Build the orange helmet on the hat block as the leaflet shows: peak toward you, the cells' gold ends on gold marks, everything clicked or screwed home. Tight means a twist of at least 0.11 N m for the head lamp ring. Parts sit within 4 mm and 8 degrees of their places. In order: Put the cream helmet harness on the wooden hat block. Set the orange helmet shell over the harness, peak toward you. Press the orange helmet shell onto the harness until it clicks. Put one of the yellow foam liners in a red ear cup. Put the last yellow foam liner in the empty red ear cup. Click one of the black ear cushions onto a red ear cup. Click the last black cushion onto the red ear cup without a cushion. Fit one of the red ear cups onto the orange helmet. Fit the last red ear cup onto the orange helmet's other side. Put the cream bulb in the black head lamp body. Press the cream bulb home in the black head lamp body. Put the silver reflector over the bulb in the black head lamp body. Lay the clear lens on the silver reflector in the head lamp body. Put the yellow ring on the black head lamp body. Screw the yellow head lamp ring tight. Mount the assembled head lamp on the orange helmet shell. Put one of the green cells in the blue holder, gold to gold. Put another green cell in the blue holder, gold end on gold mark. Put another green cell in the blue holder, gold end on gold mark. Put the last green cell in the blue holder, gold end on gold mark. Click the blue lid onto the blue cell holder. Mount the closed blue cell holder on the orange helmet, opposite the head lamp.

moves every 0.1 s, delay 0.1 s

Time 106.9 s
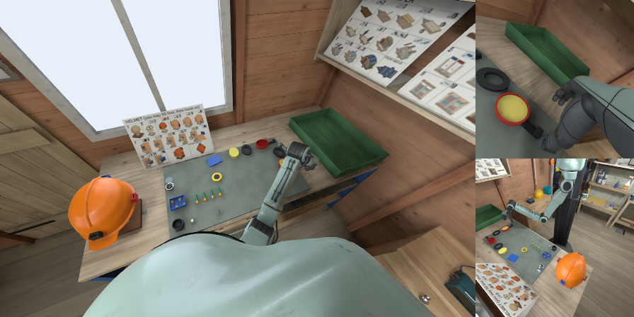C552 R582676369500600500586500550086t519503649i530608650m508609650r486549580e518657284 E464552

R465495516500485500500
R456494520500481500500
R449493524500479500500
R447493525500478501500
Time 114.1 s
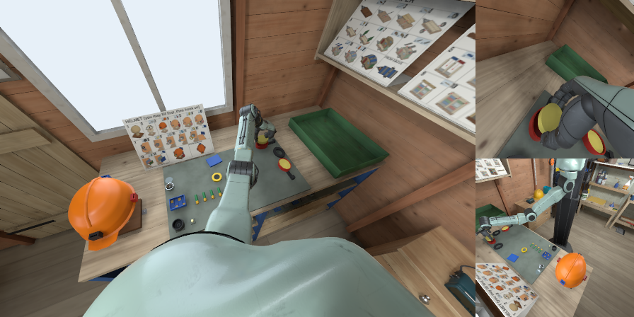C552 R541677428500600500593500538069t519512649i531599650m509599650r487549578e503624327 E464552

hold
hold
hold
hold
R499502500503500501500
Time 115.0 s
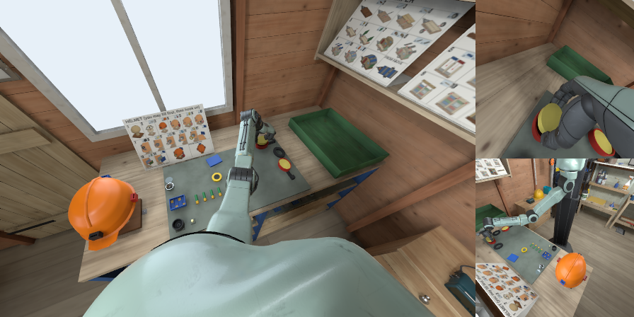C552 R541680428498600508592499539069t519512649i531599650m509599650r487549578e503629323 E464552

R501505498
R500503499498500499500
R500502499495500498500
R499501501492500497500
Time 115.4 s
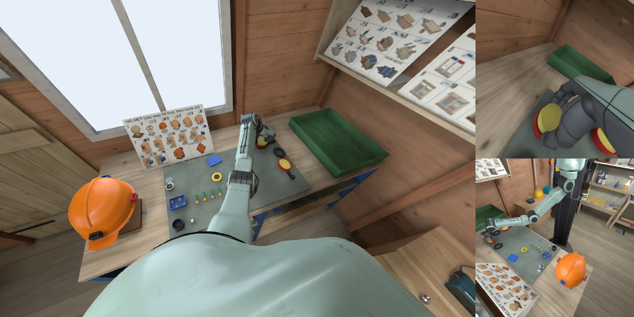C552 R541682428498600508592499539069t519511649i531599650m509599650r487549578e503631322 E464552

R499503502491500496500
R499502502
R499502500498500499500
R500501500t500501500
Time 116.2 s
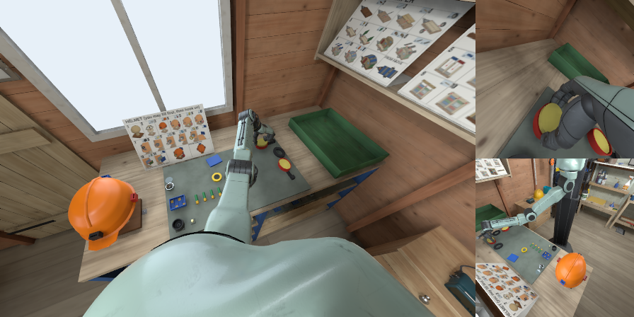C552 R541683428502600498592499539070t519511649i531600650m509600650r487549578e502623328 E464552

Rt500496500i500503500m500504500
Ri500503500
Ri500504500m500503500
Rt501500500r500500501
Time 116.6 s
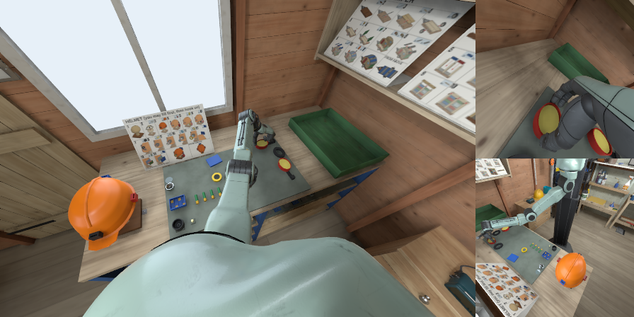C552 R541683428502600498592499539078t519507649i531603650m509604650r487549578e502623328 E464552

hold
Rr500500502
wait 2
R500497500
R501492499
R506485496500499500500
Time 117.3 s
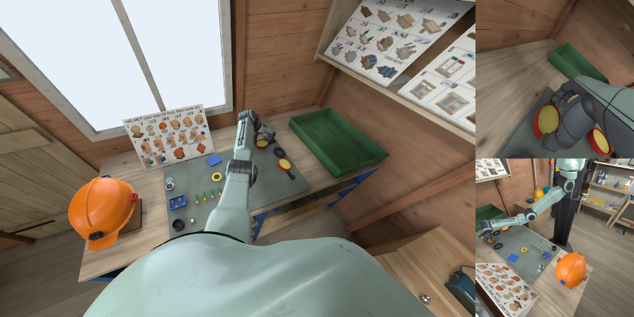C552 R541682428502600498592499539079t520507649i531605650m509605650r487549580e502623328 E464552

R512480492t500502500i500498500m500499500
R523479486500498501500t500504500i500497500m499498499r500500499
R532481481500497501500t500501500i500498500m500499500r500499500
R538489477501497501500
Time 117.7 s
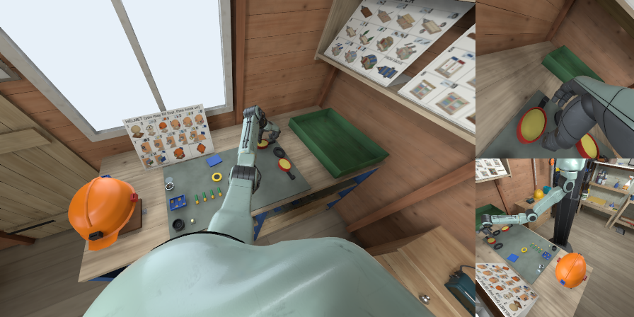C552 R549674423502600499591499541075t520510649i531603650m508603649r487549580e505627324 E464552

R539499476501498502500
R533508480500498501500
R525512485500498500500r500501500
R514512491
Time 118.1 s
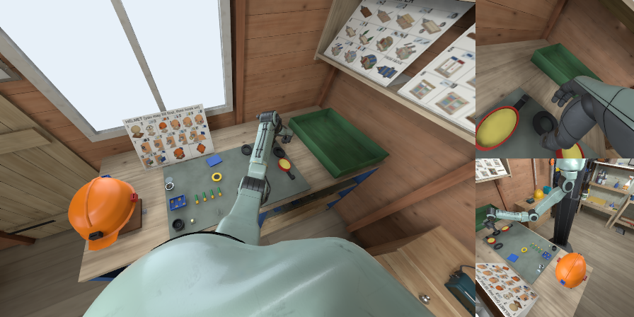C552 R563674414500600500589500545075t520509649i531603650m509604650r487548580e513635316 E464552

R506510496
R501505499500500500500
R500501500
hold
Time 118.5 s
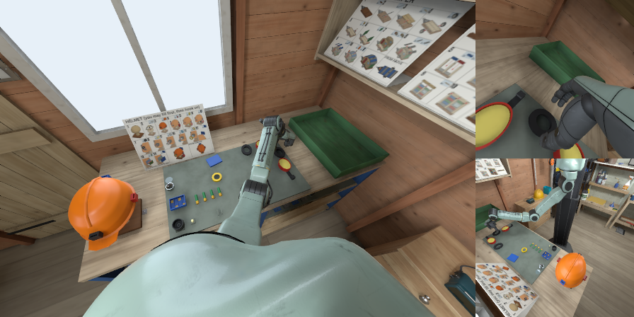C552 R566678412500600500589500545076t520509649i531603650m509604650r487549580e515637314 E464552

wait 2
R500505500
R500510500
R500517499
R501521500
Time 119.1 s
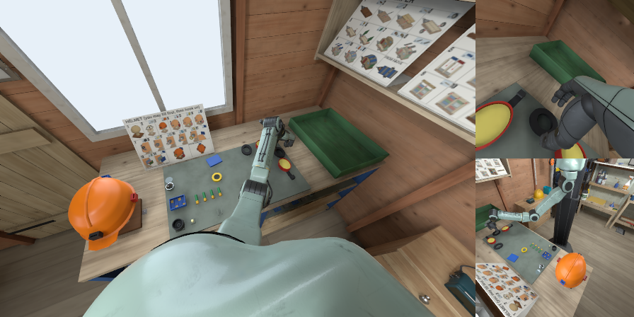C552 R566680412500600500589500545076t520509649i531603650m509604650r487549580e515637314 E464552

R501520499
R500515500
R500510500
R499505499
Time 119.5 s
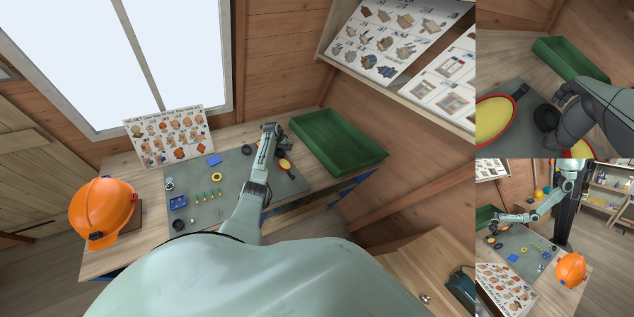C552 R567688412500600500589500545076t520509649i531603650m509604650r487549580e515638313 E464552

R500502499
R500500500
hold
Rt500502500i500497500m500498500
R500500500t500505500i500494500m500495500
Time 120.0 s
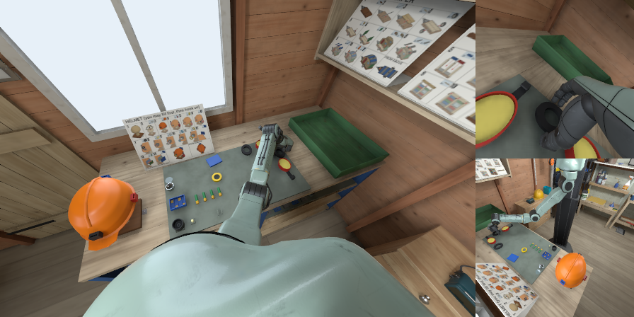C552 R567690412500600500589500545076t520509649i531603650m509604650r487549580e514638312 E464552

Rt500508500i500491500m500491500
Rt500511500i500495500m500490500
R500500500t500504500i500495500m500495500
Rt500499500i500499500m499500500
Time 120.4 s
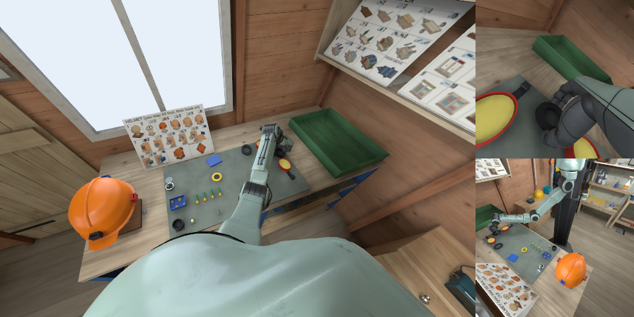C552 R567690412500600500589500545062t520514649i531595650m508595650r487549580e514638312 E464552

Rt500511499i499494500m499495499r500500498
Rt501525496i499489499m499489497r500500496
Rt502534494i498484498m500484496
Rr500500496
Rt503532493i499481497m500482496r500500497
Rt503530493r500500497
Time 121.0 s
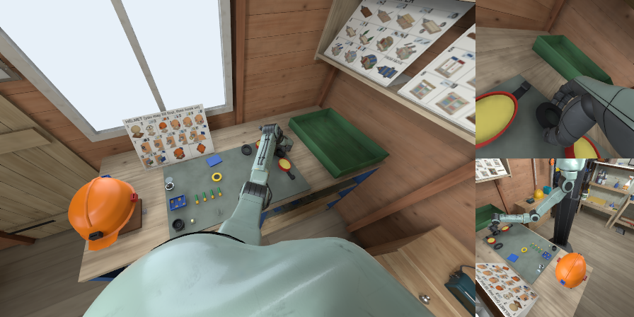C552 R567690412500600500589500545053t519521649i530592650m508593650r487549576e515638313 E464552

Rt502524495i499486498m499486497r500501497
Rt501517497i499490498m499491498r500501497
Rt501511499i499494499m499495499r500501497
Rt501505499i500497499m500498499r500501497
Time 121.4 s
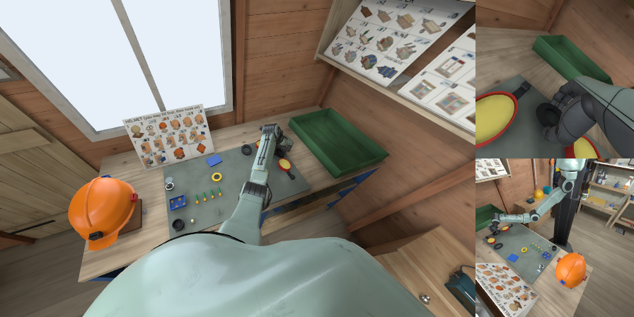C552 R567690412500600500589500545048t520522648i531589650m508589650r486550572e515638312 E464552

R500497500t501503500i500498500m500499500r500501497
R500492499t500502500i500498500m500499500
R500485496500501500500t500502500i500499500m500499500r500500501
R501480490r500499503
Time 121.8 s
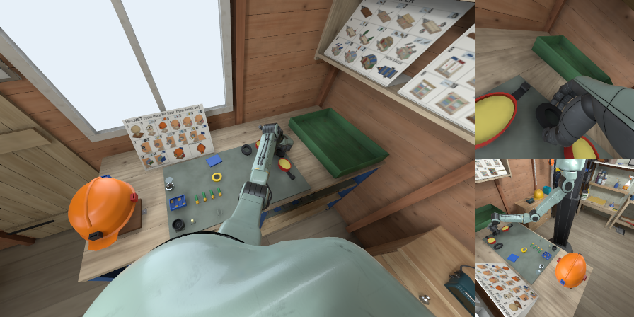C552 R567688412500600500589500545053t520519649i531591650m508591650r486551568e514638312 E464552

R502475482500502500500t500505499
R504474473499504500500t500509499i500496499m500497499r500500501
R505479464499504500500t501513498i499494499m500495498r500501499
R505486460499504500500t501516498i499492499m500492498r500501498
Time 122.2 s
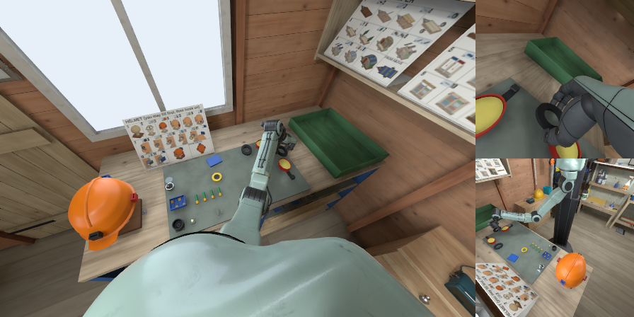C552 R568678404500600500591500542054t519518649i531591650m508591650r486550571e514642308 E464552

R504495464499504500500t501518497i499491499r500501498
R503502473499503500500t501518497i499490499m500491498r500501498
R502506484t501517498
R501507492t501514498i500492499m500493499
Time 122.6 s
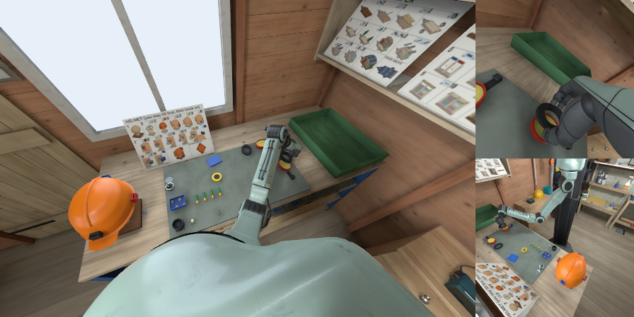C552 R569675389501600501593499537051t519520648i531590650m508590649r486551569e513650299 E464552

Rt501511499i500494499m499495499
Rt501508499i500496499m499497499
Rt501506500i500497500m500498500
Rt501504500i500498500r500499501
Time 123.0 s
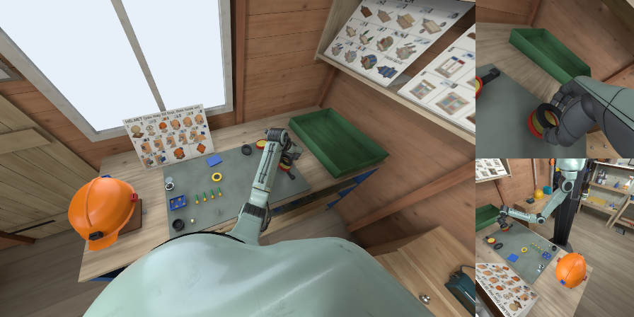C552 R569676386500600500593500536051t519520648i531590650m508590650r486552568e513651297 E464552

Rm500498500r500499502
Rr500499503
hold
Rt500507499
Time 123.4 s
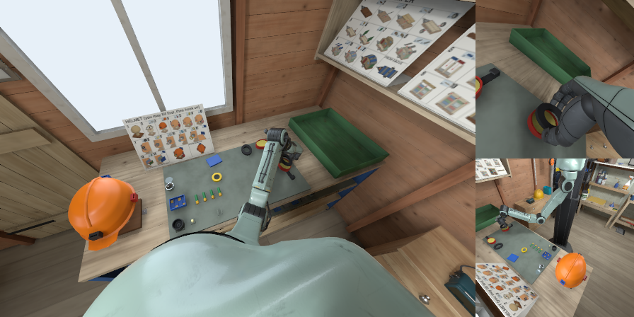C552 R569676386500600500593500536054t520518649i531591650m508591650r486551570e513651297 E464552

R500501500500501500500t500509499i499496499m500496499
R500505499499501500500t501510499i499495499r500500498
R500509499497501500500t501511499m500495499r500501497
R501513499497501500500t501512499i500494500
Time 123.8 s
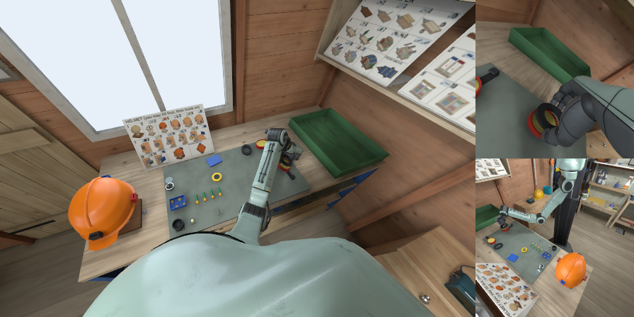C552 R569677386500600499593500536054t520518649i531591650m508591650r486551571e513651297 E464552

R501513499t501513498i500494499
R500509500t501514498i499493499m500494498
R499504502t501513499
R499502502503500501500t501515498i499492499m500493498
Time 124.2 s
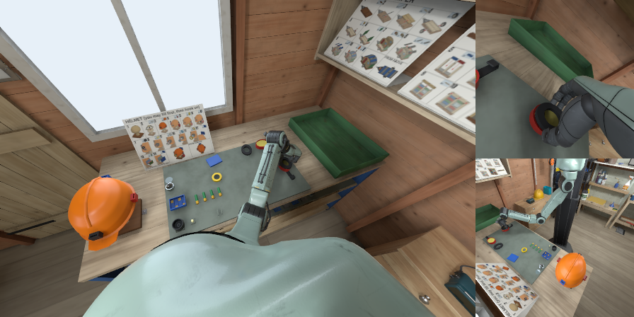C552 R570683386500600496594501535055t520517649i531591650m508592650r486552568e513651297 E464552

R500502500506500502500t501520497i499490498m500491498
R500502498505500502500t502525496i499488498m499489498
R500502498503500501500t502528495i499487498m499488497
Rt502531495i498486498m500486497
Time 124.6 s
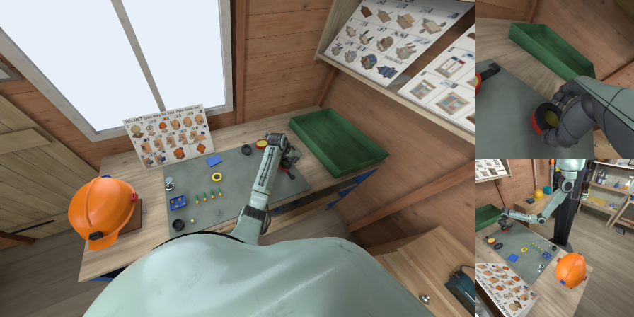C552 R569683387498600502594501535057t520516649i531592650m508592650r486552568e513653295 E464552

Rt502532494i498485497r500500499
Ri498484497m500485496
hold
R500503500t502531494
R500504500
R499506499t503532494
R499510499
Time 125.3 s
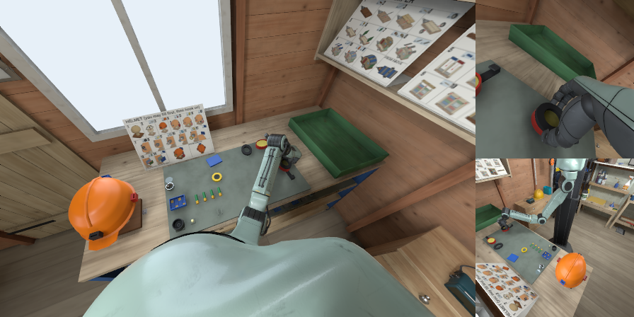C551 R569683387498600503594500535058t519515649i531592650m508593650r486552567e513653295 E464552

R498513499t503534493
R498515499499500501500
R498516499t502535493i498483497m500483496
Rt502535493i498482497
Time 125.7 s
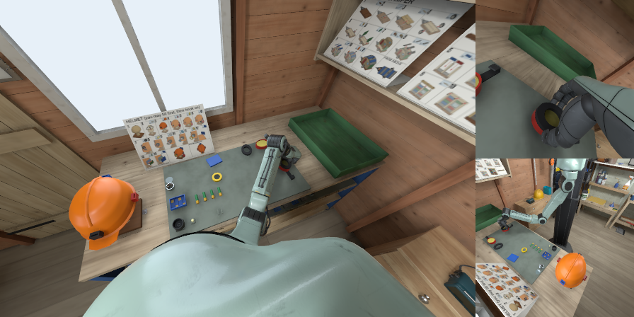C551 R570684387498600504594500535058t520516649i531592650m508593650r486552567e513653295 E464552

R498515498
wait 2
R498512499
R499508499
R499503499
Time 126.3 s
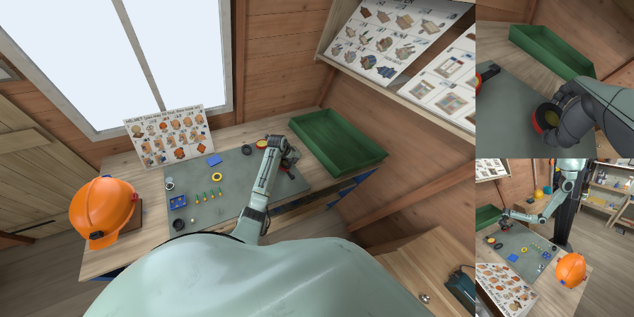C551 R569684387498600504594500535058t519516649i531592650m508593650r486552567e513653295 E464552

R500497499
R501494499
R501492500t503533494i498483498
R500494500
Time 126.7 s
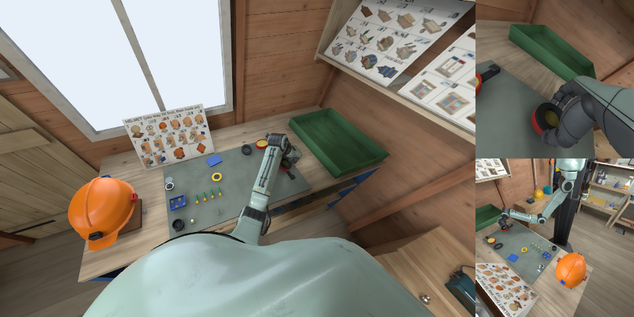C552 R569682386498600503594501535058t519516649i531592650m508593650r486552567e513653294 E464552

Rt502531494i498484497m499484496
Rt502529495i498485497m499485496
Rt502527496i498486498m500486497
Ri499487498
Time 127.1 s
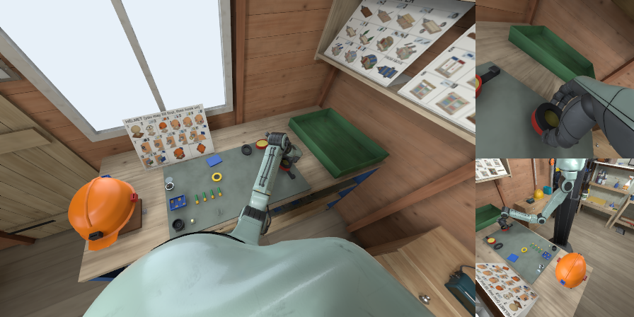C552 R569681386498600503594501535058t519515649i531592650m508593650r486552567e513653295 E464552

Rm500487497
hold
hold
R501502500
R501504499
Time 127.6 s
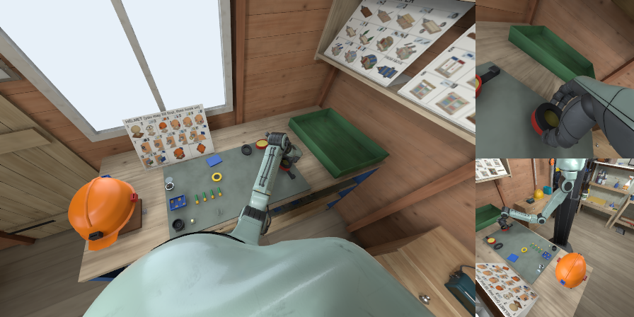C552 R569681386498600503594501535058t519515649i532592650m508593650r486552567e513653295 E464552

R500505499500499500500
R500504500t501520498i499490499m500490498
R500503500t500507500i499497500m500496500
Rt500499500i500501500m500501500
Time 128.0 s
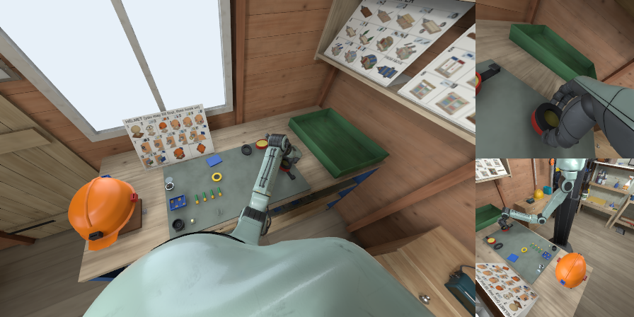C552 R570683386497600503593501536059t519515649i532592650m508593650r486552567e513653294 E464552

hold
Ri500501500m500501500
Rt500500499i500501500m500501500
Rt500498500i500503500m500503500
Rt500495500i500508500m500508500r500499504
Rt500495500i499508499r500499506
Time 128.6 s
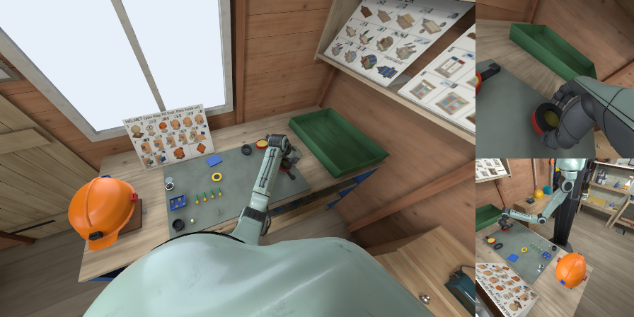C552 R570684386498600503593501536064t519512648i532595650m508596651r486552567e513653294 E464552

Rt500498500m500505499r500499507
Rt500501500r500499507
Rr500499506
Rr500498505
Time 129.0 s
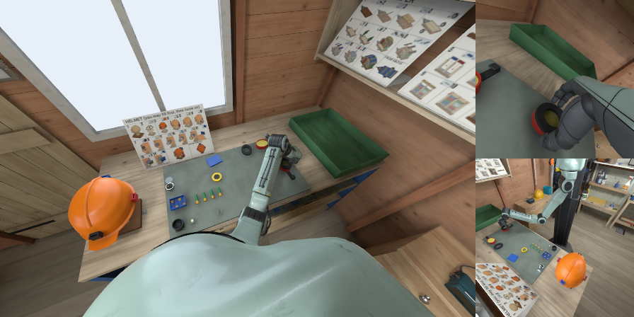C552 R570684386498600503593501536075t519508649i531603650m508603650r487550575e513653294 E464552

hold
Ri500499500m500499500
hold
hold
R500496500
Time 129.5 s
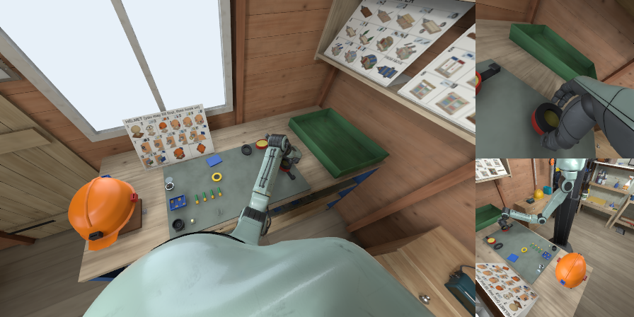C552 R570684386498600503593501536074t519510649i531602649m508602650r487548580e513653294 E464552

R499491501
R494484503500501500500
R486478507500502500500t500499500i500501500m500501500
R475475514500503499500
